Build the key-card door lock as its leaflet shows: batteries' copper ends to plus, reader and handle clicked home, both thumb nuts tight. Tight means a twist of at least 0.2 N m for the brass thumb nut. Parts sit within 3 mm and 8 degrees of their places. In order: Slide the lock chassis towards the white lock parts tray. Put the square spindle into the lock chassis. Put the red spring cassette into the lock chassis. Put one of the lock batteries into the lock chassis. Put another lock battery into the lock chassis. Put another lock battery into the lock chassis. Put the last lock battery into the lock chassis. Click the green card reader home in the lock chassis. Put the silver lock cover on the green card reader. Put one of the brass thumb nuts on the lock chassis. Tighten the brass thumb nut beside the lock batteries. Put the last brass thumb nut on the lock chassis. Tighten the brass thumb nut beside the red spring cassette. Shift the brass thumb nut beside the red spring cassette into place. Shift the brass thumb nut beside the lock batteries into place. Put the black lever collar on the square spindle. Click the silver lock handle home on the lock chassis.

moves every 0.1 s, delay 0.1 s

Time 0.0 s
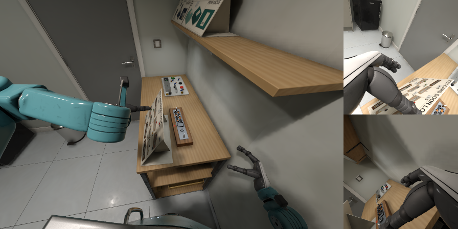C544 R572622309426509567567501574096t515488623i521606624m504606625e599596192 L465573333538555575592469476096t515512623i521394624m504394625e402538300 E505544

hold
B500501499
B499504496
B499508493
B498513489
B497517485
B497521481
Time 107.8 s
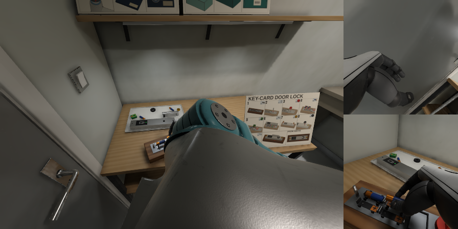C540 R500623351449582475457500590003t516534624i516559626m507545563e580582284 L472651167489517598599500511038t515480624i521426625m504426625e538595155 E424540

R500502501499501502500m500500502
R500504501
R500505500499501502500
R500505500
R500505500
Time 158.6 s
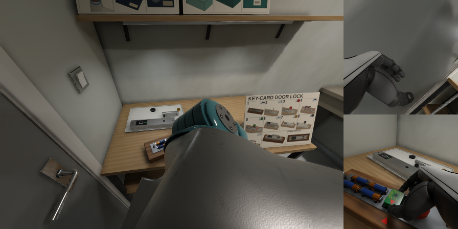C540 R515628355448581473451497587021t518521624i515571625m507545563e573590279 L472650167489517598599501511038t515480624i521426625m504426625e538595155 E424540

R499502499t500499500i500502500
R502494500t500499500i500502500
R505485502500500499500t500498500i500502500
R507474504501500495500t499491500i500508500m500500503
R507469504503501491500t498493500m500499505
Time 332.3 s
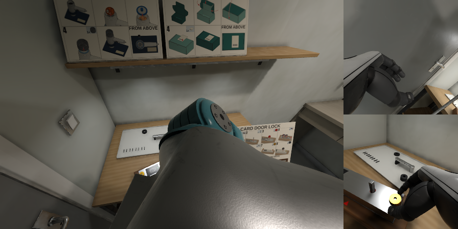C540 R523661347454584470446501584023t517519625i515570625m506544571e570591279 L462651169489517598599500511038t515480624i521426625m504426625e531600162 E424540

R496502503499463500500t499520496i502486497m500500499
R494502503499449500500t500527493i503479494m500500497
R494501503500444499500m500500497
R496500503500456499500t498513497i500490497m500500497
R499500502500477499500t496505499i499499500m500500497
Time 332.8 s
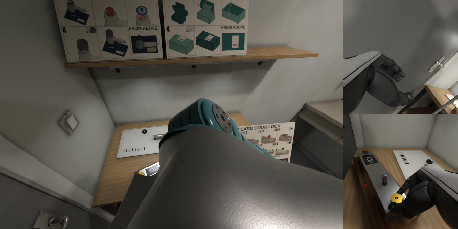C540 R521662347486584448404500526009t519529624i517562624m506543570e566590310 L462651169489517598599501511038t515480624i521426625m504426625e531600161 E424540

R500500500t495499500i499505501m500500497
R501501500500498500500t495499500m500500497
Rm501500500
R500501500t499499500m500500503
Rt501502499i499500500m500500504
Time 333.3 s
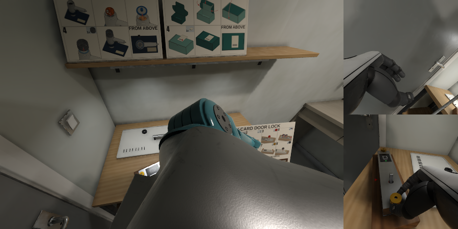C540 R522661347492584446401500514012t515527624i516565624m507544567e566590312 L462651169489517598599500511038t515480624i521426625m504426625e531600161 E424540

Rt502514496i501489497m500500502
Rt503527490i503476491m500500499
Rt504535485i505468485m500500497
R500501500500502500500m500500497
R501501498499512500500i506469485m500500497
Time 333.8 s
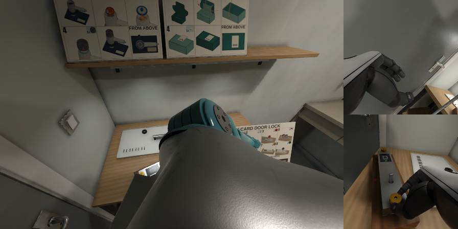C540 R522662347492584446401500514005t512532622i516562624m507543568e566590312 L462651169489517598599500511038t515480624i521426625m504426625e531600161 E424540

R502500496499524500500i505469485m500500497
R503500495500530500500t509530487m500500497
R504501495500531500500t511529487m500501498
R504501495499531500500
R502501493499530501500t509524489i505474487m500501499
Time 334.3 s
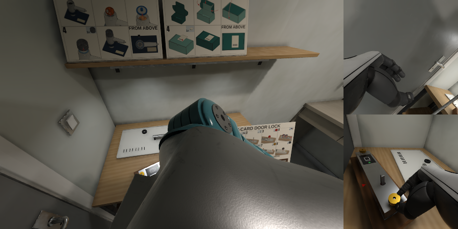C540 R522662347471584454416501555000t512548617i518549620m507544564e570591293 L462651169489518598599501511038t515480624i521426625m504426625e531600161 E424540

R503499495500530500500t507517492i504480489m500501499
R503500495500529500500
R502500496500519501500t505488508i497515505m500499511
Rt506490507
R500500497500501500500t506492507
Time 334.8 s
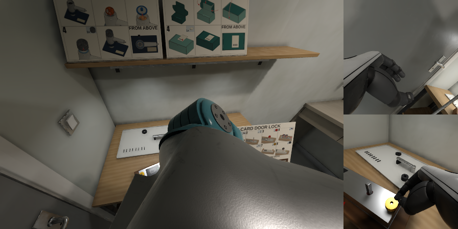C540 R523661347454584471447500585000t509549619i517552622m507543568e569592278 L462651169489517598599500511038t515480624i521426625m504426625e531600161 E424540

Rt506495505
Rt506501500i502490497m499500500
Rt507515492i505475490m500500497
R499500500500500500500t508526483i507464481
Ri507468482m500500497
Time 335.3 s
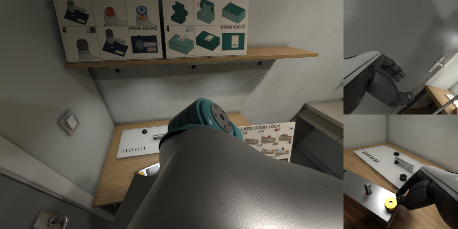C540 R523661347454584471447500585000t511550621i516557624m506544572e569592278 L462651169489517598599501511038t515480624i521426625m504426625e531600161 E424540

Rt508524484i506471483m500500497
Ri506474484m500500497
Rt510519487i505481488m500500497
Rt508513492i504488494m500500497
Rt505482506i499519508m500499503
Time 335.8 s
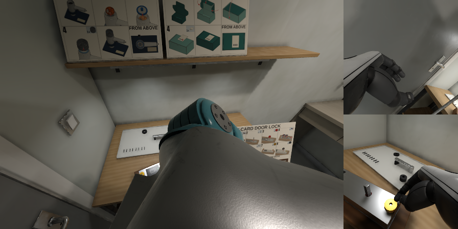C540 R523661347454584472447500585000t509555617i518545619m506545569e569592278 L463651169489518598599500511038t515480624i521426625m504426625e531600161 E424540

Rt504486506m500498506
Rt504487505i500517507
Rt504483503i501510504
R500499499t504477503i500506501
Rt505469503i499509499
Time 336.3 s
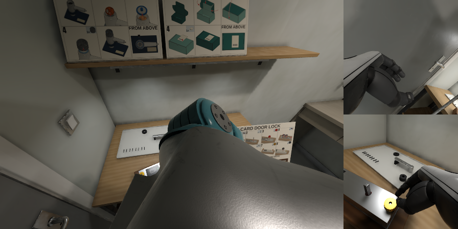C540 R523661347454584472447500585000t510543620i518564628m506543574e569592278 L462651169489518598599500511038t515480624i521426625m504426625e531600161 E424540

Rt508466503i499511499
Rt510468502i499508499
Rt512473501i499504499
R498500498t511486500
Rt501505501
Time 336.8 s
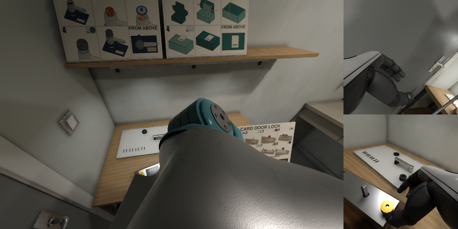C540 R523661347454584471447500585040t519504623i516574626m506543574e569592278 L462651169489517598599500511038t515480624i521426625m504426625e531600162 E424540

Rt496515502i499499499
Rt494516501
Rt496514500
Rt498514499
Rt499514499
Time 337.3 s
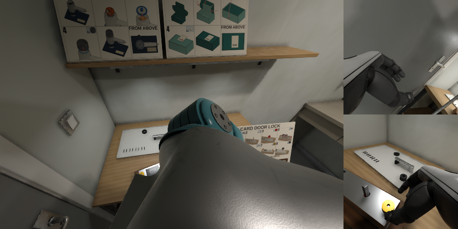C540 R524661347454584471447500585031t515512625i515573625m506543574e569592278 L462651169489517598599501511038t515480624i521426625m504426625e531600162 E424540

Rt500514499
Rt500515499
R498498502t501516498
R498491502t501516498
R498481503t502516498e510488500
R501472505t504515498e514483501
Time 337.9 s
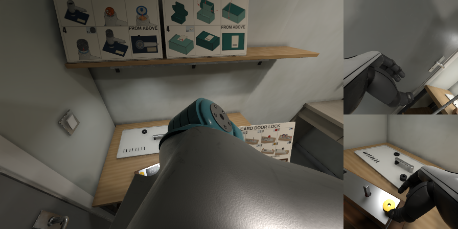C540 R524657347454584471447500585020t513523624i515573625m506543574e571589277 L462651169489517598599501511038t515480624i521426625m504426625e531600161 E424540

R506469506500499500500t503505499
R506469508500491501500t501493501
R503471509499482502500t500490501
R496481508498474502500
R490492506498469502500t500495501e497503547
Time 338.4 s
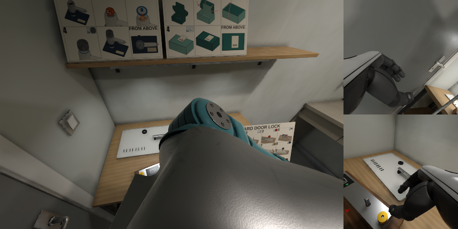C540 R525643350461583461430500571022t515522624i515574625m506543574e577582288 L462651169489517598599501511038t515480624i521426625m504426625e531600161 E424540

R486498504498467502500e487513547
R486499504498467501500e484511547
R486500503498467500500
R487501503498467500500
R488503503497467500500
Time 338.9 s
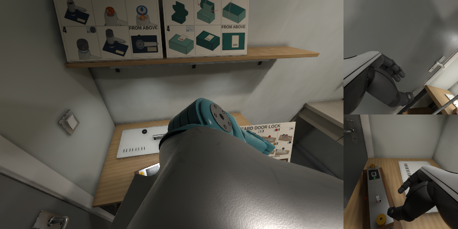C540 R519643351489581442402500519024t515519625i515574625m506543574e569585313 L462650169489517598599500511038t515480624i521426625m504426625e531600161 E424540

R488505502497468500500
R489506501498468500500e474493544
R490507500498467500500
R491508500498467499500
R491510500498468499500e466497532
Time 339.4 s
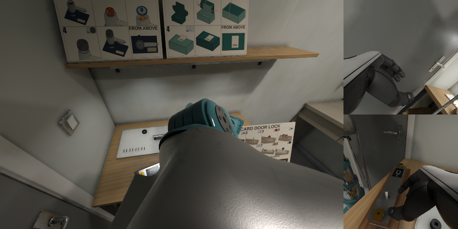C540 R515647351528578443411499455024t515519625i515574625m506543574e555584335 L462651169489517598599501511038t515480624i521426625m504426625e531600161 E424540

R491510500498468498500e465493531
R493510499499469498500e467492526
R495509499499474499500e473494519
R497507499499480499500e479496513
R498504499500489499500e488498507
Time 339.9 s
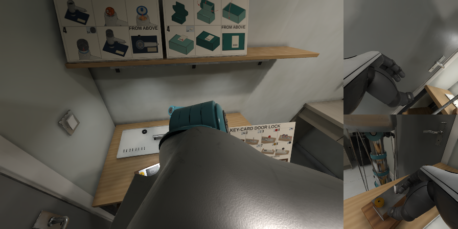C540 R513651352552575460440499420024t515519625i515574625m506543574e539581346 L463651169489517598599500511038t515480624i521426625m504426625e531600161 E424540

hold
hold
R500500500
hold
R504501495t500504500i500498500
R511502484t500510498i500492499m500500498
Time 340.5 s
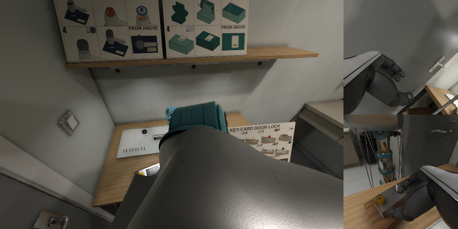C540 R514651351553575461441500419024t515520625i515573625m506543574e539580347 L463651169489517598599500511038t515480624i521426625m504426625e531600161 E424540

R515505479t500504499i500498500m500500499
R514509482t500499500m500501500
R511514488i500503501m500500501
R509516492
R508516494
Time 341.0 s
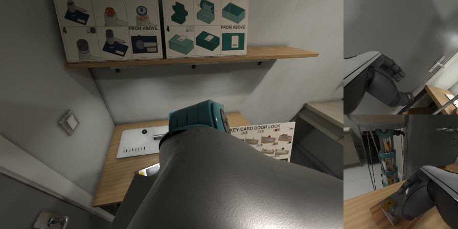C540 R520656343553575461441500419020t515522624i515572625m506544574e545581343 L462651169489517598599500511038t515480624i521426625m504426625e531600161 E424540

R507516494
R505512496
R503506498
R501502500
hold
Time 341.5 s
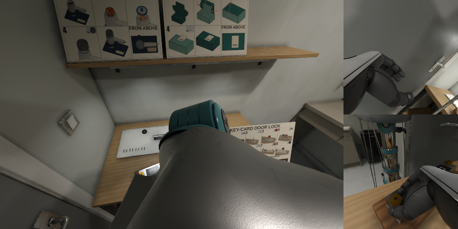C540 R522661341553575461441500419021t515522624i516572626m506543574e545584341 L462651169489517598599500511038t515480624i521426625m504426625e531600161 E424540

hold
Rt500503500i500496500
Rt500506500i500494500
hold
Rt500505500i500493499
Rt500504500i500493499
Rt500499500
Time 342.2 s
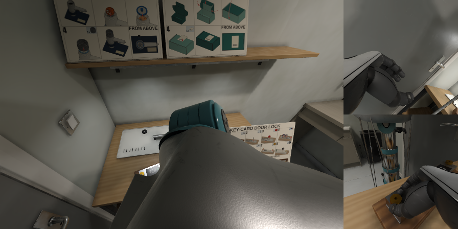C540 R522662341553575461441500419012t515527625i516565625m506543574e545584341 L462651169489517598599500511038t515480624i521426625m504426625e531600161 E424540

Ri499498500
Rt501514496i501488496m500500499
Rt503529490i504475489m500500497
Rt504538483i506466482
R500500500500502500500t503530488i504472487m500500497
R501500501500510500500t502522493i501479492m500500497
R502500502500520500500t502515496i501485495m500500497
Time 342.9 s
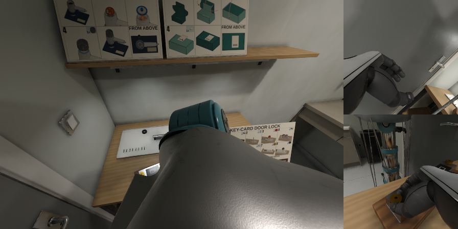C540 R522662341552575460439500421008t515530624i517562625m506543571e546584341 L462651169489517598599500511038t515480624i521426625m504426625e531600161 E424540

R502500503500526500500m500500497
R502501503500527501500t504519494i503480493m500500497
R503501502500527501500t506523492i503476490m500500497
R503501501500527500500t507526490i504473488m500500497
R505501499500527500500t507530488i505471486m500500497
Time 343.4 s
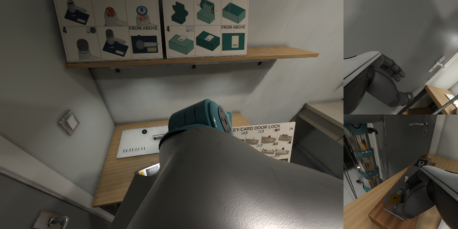C540 R522661342529576442410500455007t513530624i516562625m507544566e555584334 L463651169489518598599500511038t515480624i521426625m504426625e531600161 E424540

R505501498500526500500t508533486i506470485
R504502497499517500500t509534485i507468484m500501498
R502502497i507468483
Rt508530486i506472485
R499499496500500500500
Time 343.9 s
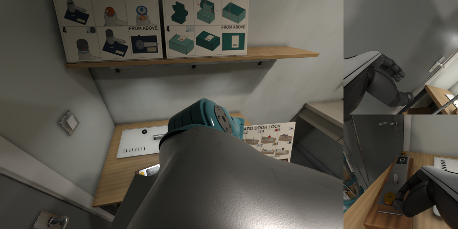C540 R523662343511576436401500483000t515536623i517551621m507544563e560584329 L462651169489518598599501511038t515480624i521426625m504426625e531600161 E424540

hold
hold
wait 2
Rt504527486i504481489m500500501
R499498497t502513495i501495498m500501504
Rt500494501i498512503m500499510
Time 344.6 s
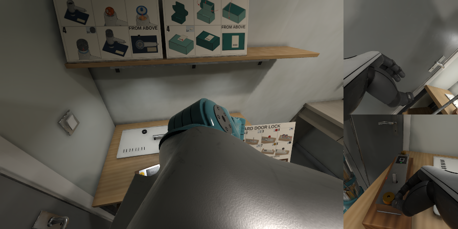C540 R523662342511576436401501484000t515537623i517550622m507544563e560584328 L462651169489518598599501511038t515480624i521426625m504426625e531600161 E424540

R499499498t500487502i498519504m500500507
Rt500484502i498521504
Ri499512502m500500502
Rt500496500i499507501
Rt500501500i499505500
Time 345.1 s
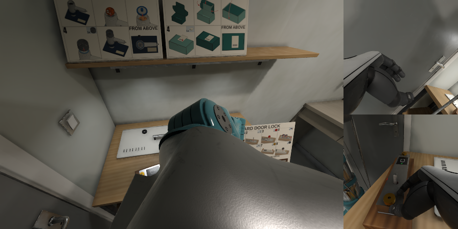C540 R523662342511576436401500483019t515522625i516568625m507544572e560584329 L462651169489517598599500511038t515480624i521426625m504426625e531600161 E424540

Rm499500502
R499501500500498500500t500502500i499504500
R498501499500494500500i499502500
R497501499500483500500m500500501e487498516
R495502498500467500500
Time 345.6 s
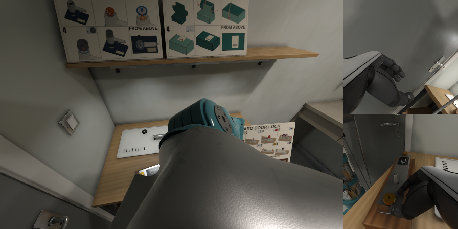C540 R523662342514576436403499477018t515524625i515570625m506544574e558584331 L462651169489517598599501511038t515480624i521426625m504426625e531600161 E424540

R495501497500455499500
R496501496500451499500i499501501
R498501497500461499500
R500501499501480499500i499500501
hold
